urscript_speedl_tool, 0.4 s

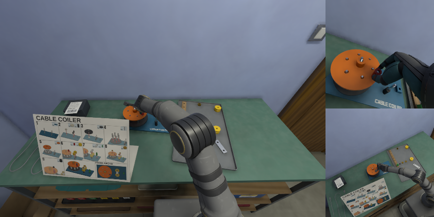R -120 547 574, -31 94 14, 32 -4 95, 6, tips 13 27 104, 13 53 105, 5 37 53. Base. Camera 676, 0 68 74, 100 0 0

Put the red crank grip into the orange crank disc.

speedl(in_tool([-0.008, -0.002, 0.022, 0.00, 0.00, 0.00]), a=5)
rq_move(255)
set_thumb([0.000, 0.000, 0.000])
set_index([0.000, 0.000, 0.000])
set_middle([0.000, 0.000, 0.000])
set_base([0.000, 0.000, 0.000])
